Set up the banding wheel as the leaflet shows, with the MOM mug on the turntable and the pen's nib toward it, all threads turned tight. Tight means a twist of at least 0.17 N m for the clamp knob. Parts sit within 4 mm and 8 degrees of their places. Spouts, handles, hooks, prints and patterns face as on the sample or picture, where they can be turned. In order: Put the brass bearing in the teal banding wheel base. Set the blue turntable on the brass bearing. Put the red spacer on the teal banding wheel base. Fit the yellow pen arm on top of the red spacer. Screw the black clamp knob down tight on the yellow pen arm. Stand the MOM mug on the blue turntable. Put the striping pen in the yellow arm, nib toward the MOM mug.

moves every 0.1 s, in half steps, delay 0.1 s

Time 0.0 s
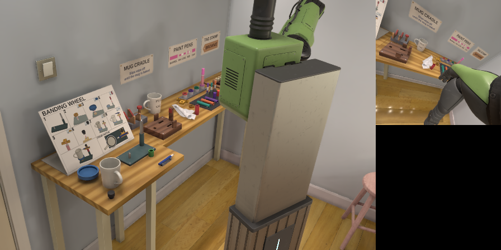C527 R571656647500600500445500584096t515488623i521606624m504606625r487607622e619546608

hold
Rm500498500
Ri498500500m500481499r500489501
Ri496500500m500456485r500458494
Ri495500500m502446462r502437467
Rm502461457r503451448
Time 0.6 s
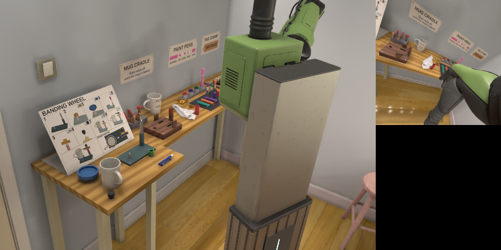C527 R571656647500600500445500584085t515488623i518605624m504571616r487575619e619546608

Ri498500500m502484470r502480459
Rr501497481
Rm500499494r500499493
Rt500501500i500499500m500500496r500500494
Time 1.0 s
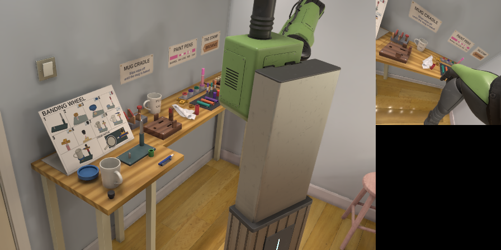C527 R571656647500600500445500584072t515488623i515605624m506544578r490540571e619546608

R513502502500494500500t500509501i500491501m500500497r500501496
R532504506499484503500t500514501i500488501
R545506508497474503500t500515501i500485501
R549508507497468503500t500513500i500486500
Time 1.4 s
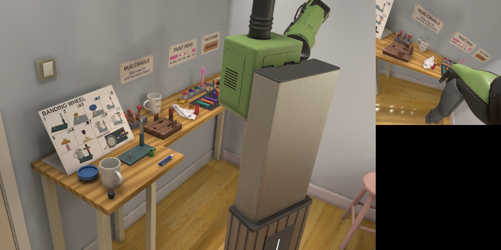C527 R575656648499600499439500579055t515499624i515594625m506544574r490540566e625548606

R547508507499466503500t500513500i500487500
R546508510497464503500t500507500i500495500
R557510512494466502500t501521498i501481498m500500497r500500498
R575512515494470502500t500503500i500497500m500499500r500499500
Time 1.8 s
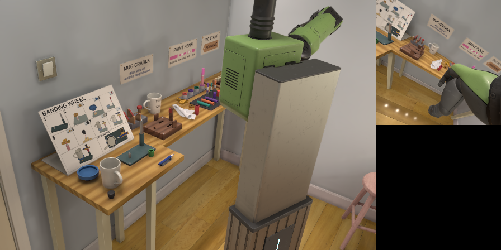C527 R586658649497600497421500561034t515513624i515580625m506544574r490540566e636554601

R591514513494484502500t500506499i500493499m500499500r500499500
R602514514492498503500t499494501i499507501m500500501r500500501
R604514515493512504500
R603514516493524504500
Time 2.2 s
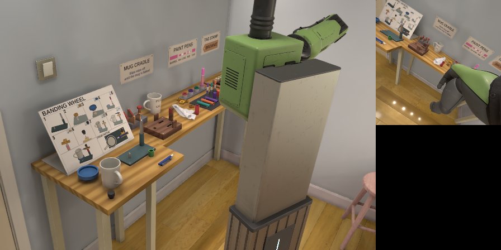C527 R606661652495600492416501554026t515518624i515575625m506543574r490540566e641560598

R596514514492530503500i500501500
R587512513494534502500
R578510512496536501500
R569508510497536503500
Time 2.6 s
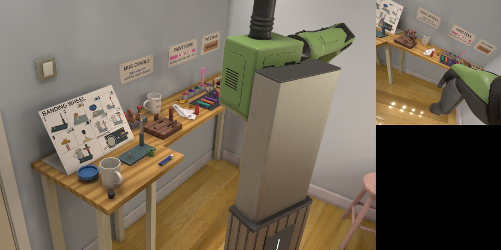C527 R626664655490599489430501572030t515516625i515578625m506543574r490540566e647567592

R565508510497536503500
R562510509497536503500
R560510509497536503500
R556508509499534503500
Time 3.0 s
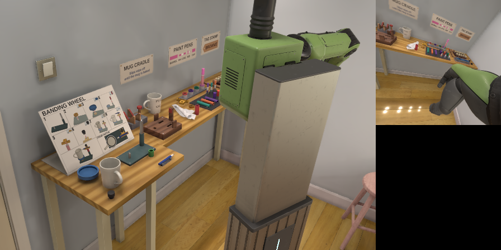C527 R639666657485598490452502588030t515516625i515578625m506543574r490540566e651571588

R540506505498526501500
R518502502500512500500
hold
hold
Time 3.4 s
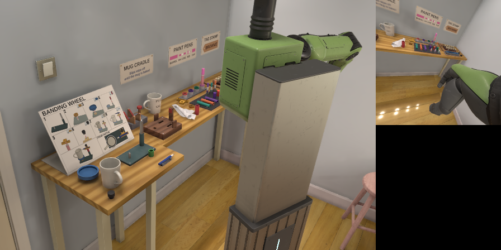C527 R646667658482598492466502594030t515516625i515578625m506543574r490540566e653574586

hold
hold
R499498498
R499488498e500486500
R500472500e500472500
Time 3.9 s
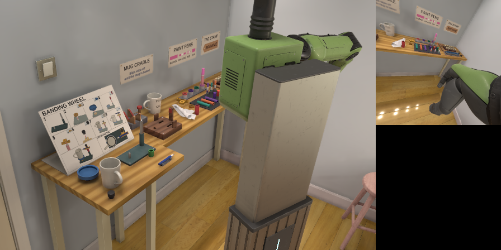C527 R646667658482598492465502594030t515516625i515578625m506543574r490540566e653574586

R498462501e500462500
R497466499e500464500
R499478498e500478500
hold
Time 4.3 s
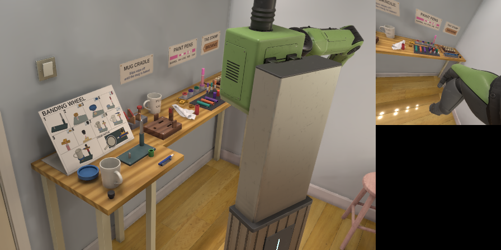C527 R646660658482598492465502594030t515516625i515578625m506543574r490540566e653567586

R500500500
hold
hold
hold
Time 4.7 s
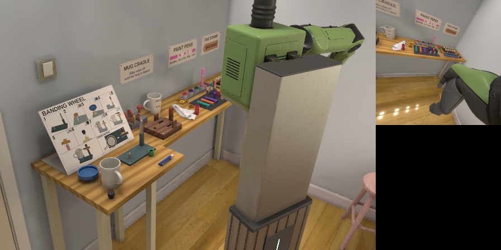C527 R646659658482598492465502594030t515516625i515578625m506543574r490540566e653566586

B500500502
B500500506
B500500511
B500500518
